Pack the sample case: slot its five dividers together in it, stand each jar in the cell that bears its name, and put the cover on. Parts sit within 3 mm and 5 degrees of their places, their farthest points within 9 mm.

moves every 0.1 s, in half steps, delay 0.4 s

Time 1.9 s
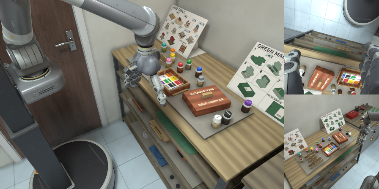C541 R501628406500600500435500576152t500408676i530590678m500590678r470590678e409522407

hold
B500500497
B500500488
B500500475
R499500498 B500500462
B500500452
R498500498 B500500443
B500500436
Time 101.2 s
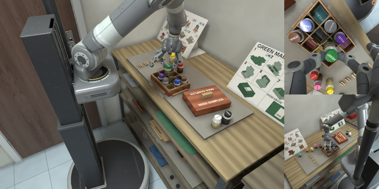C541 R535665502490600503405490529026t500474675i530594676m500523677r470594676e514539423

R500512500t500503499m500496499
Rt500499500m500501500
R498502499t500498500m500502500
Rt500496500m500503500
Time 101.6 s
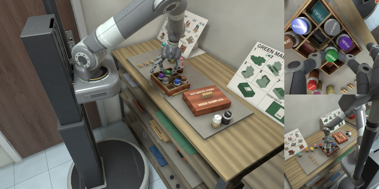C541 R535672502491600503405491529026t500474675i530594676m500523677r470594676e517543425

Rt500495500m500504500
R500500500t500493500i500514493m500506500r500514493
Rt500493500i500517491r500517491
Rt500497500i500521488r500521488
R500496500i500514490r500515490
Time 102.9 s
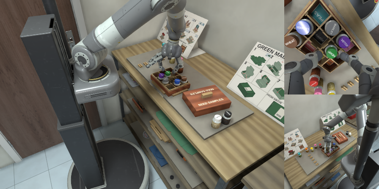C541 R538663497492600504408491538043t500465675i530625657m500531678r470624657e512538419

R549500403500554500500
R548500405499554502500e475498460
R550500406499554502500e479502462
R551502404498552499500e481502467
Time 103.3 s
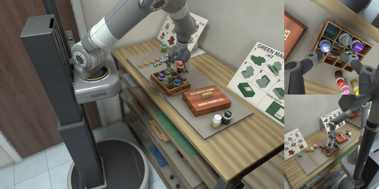C541 R547662480493600507426490567043t500465675i530625657m500531678r470625657e504536408

R551500404498552499500
R548500405500554500500
R548500405500554500500
R550500406500552500500
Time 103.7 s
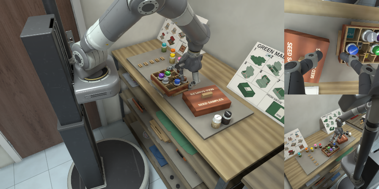C541 R558662458496599510460489591043t500465675i530625657m500531678r470625657e499536399

R550500406500552500500
R550502406498552499500
R547500407498552499500e501516481
R544500414499548497500
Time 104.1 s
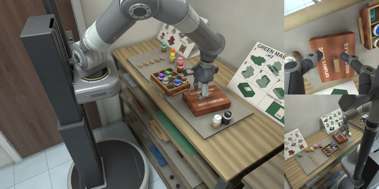C541 R569662437500599511501489599043t500465675i530625657m500531678r470625657e497537394

R531506437501536498500
R519512467500520500500
R510510487498508499500
hold
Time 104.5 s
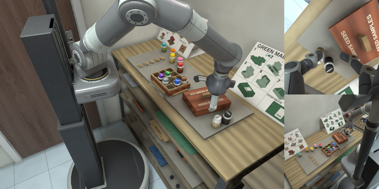C541 R580663416504599510540489591043t500465675i530625657m500531678r470625657e497540389

R498498499
hold
R500502500
R499510502
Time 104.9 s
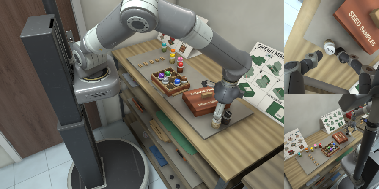C541 R584665409505599509552489584043t500465675i530625657m500531678r470625657e498542389

R499520502
R500532500
R498536499t500503500m500497500
R500532500t500504500m500496500
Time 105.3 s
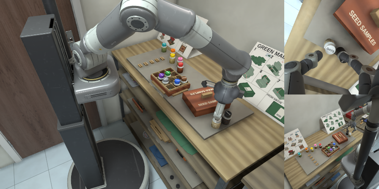C541 R584665409506599509552489585043t500465675i530625657m500531678r470625657e498542389

R500524500m500496500
R500512500t500504500m500496500
Rt500504500m500496500
Rt500504500m500496500
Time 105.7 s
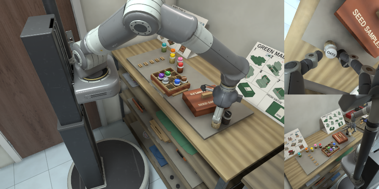C541 R584672409505599509552489585039t500467675i530625657m500529678r470625657e501546388

Rt500504500m500496500
Rt500504500m500496500
Rt500501500m500497499
R500498500t500505499i500497502m500491497r500495504
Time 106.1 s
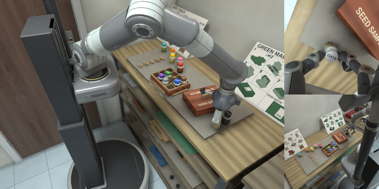C541 R584674409506599509552489585030t500471675i530625657m500525678r470625657e502547388

R500484500t500509497i500493506m500484494r500493506
R500462500t500510496i500493506m500484494r500493506
R498432499t500512496i500492506m500484494r500492506
R496410505499502502500i500492506m500484495r500492506e467458513
R485416528499510502500i500492506r500492506
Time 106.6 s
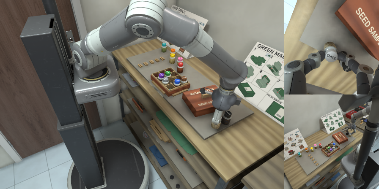C541 R584674409506599509552489585027t500472676i530622659m500523677r470622659e501546388

R472436556500520500500i500492505r500492505
R460466579500528500500i500492505r500492505
R452488591500532500500i500494504r500492505
R450500594502534501500i500493504r500492505
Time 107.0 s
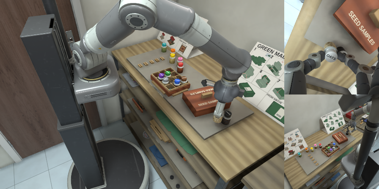C541 R583658410506599509553490584026t500473675i530613666m500522677r470613666e494537391

R450500594502534501500
R450500594499534502500i500498501e487470555
R450500594499534502500i500498501r500499500e487472555
R450500594502534501500
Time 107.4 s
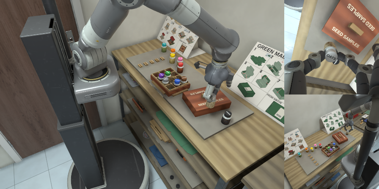C541 R573651430508599507573489568026t500473675i530604673m500522677r470602673e489526404

R450498594502534501500
R450498594502534501500r500497501
R450500594502532501500
R450500594500534500500
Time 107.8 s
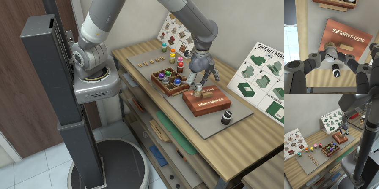C541 R563652449509599504587490549026t500473675i530600674m500522677r470599675e486519417

R450500594500534500500
R449500596502534501500e496494548
R450500594502534501500e500498545
R451500592502534501500e501500548
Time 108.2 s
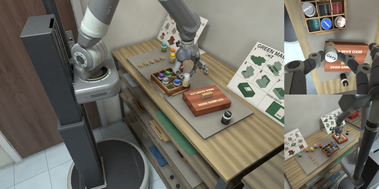C541 R550652472510599502597489521026t500473675i530599675m500522677r470596676e483515431

R450498594500532500500e502502550
R451498592500532500500e506506550
R455502588502532501500
R468512559502522501500
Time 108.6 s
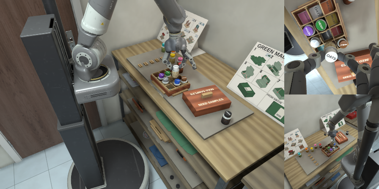C541 R540652491511599500599489498026t500473675i530599675m500522677r470596676e482514443

R486520531502510501500
R494514510502504501500
hold
hold
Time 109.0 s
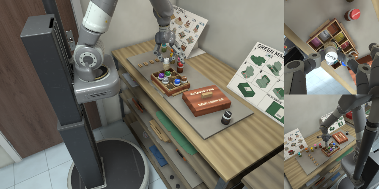C541 R530653511510599497596489474026t500473675i530599675m500522677r470596676e484516453

R500500500500500500500
hold
R501502498
R503514499
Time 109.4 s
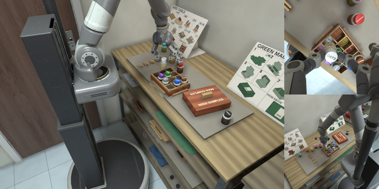C541 R529654513510599497595490472026t500473675i530599675m500522677r470596676e485516454

R504528500
R502542501
R500548500498500499500
R498550499
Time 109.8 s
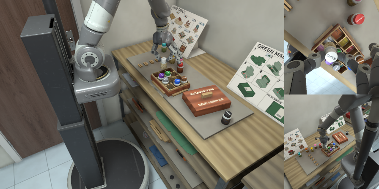C541 R529656512510599497595490472026t500473675i530599675m500522677r470596676e486517455

R500550500
R500540500
R500526500t500508498i500499500m500488496r500499500
R500512500t500503499m500496499
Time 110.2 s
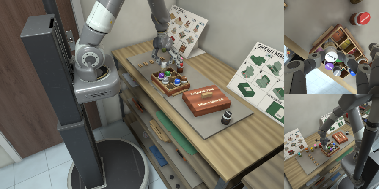C541 R529666513510599496595490472026t500473675i530599675m500522677r470596676e493522459

Rt500499500i500501500m500501500r500501500
Rt500498500i500501500m500502500r500501500
R500502500t500496500m500502500
Rt500495500m500503500
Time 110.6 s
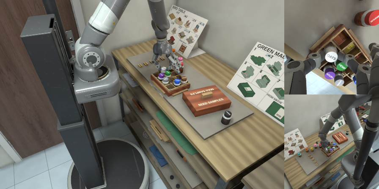C541 R529673513510599496595490472026t500473675i530598675m500523677r470595676e496525462

Rt500494500i500512492m500507500r500514492
Rt500496500i500514491m500506500r500518489
Ri500515490r500519488
R501496498i500515489r500516489
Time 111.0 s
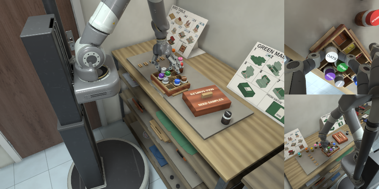C541 R529673513510599496595489472032t500471675i530599675m500526678r470596676e496525462

R501484498i500511491
R502470501500502500500i500508494r500507495
R509456506500510500500e486488480
R523450513500518500500i500502498
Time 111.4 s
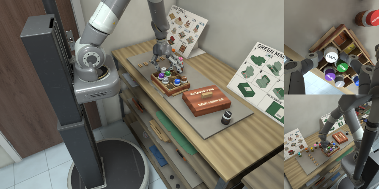C541 R529673513510599496595489472042t500466675i530614665m500532678r470615665e496525462

R546468525499534502500r500502498
R567490537500550500500
R576502543500558500500
R576500541500558500500
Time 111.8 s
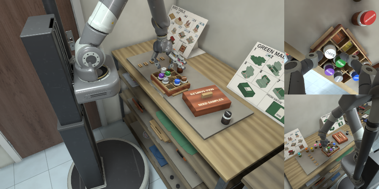C541 R531665513510599496594489467043t500466675i530624657m500532678r470623658e493522459

R573498537501556498500
R568502535501552498500
R548508525501536498500
R525512512501518498500
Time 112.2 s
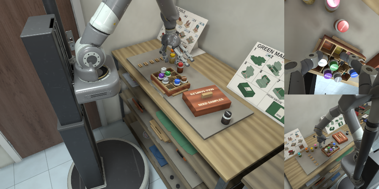C541 R546662521507599492574490434043t500466675i530624657m500532678r470623659e500529466

R507506503
R500502500
R500500500
hold
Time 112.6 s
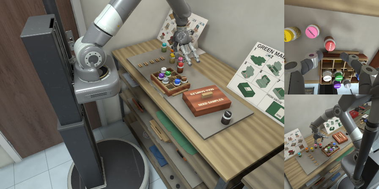C541 R558664528504599490548489413043t500466675i530624657m500532678r470623659e505537472

R500502500
R499510502
R499520502e512512503
R501532503e516518504
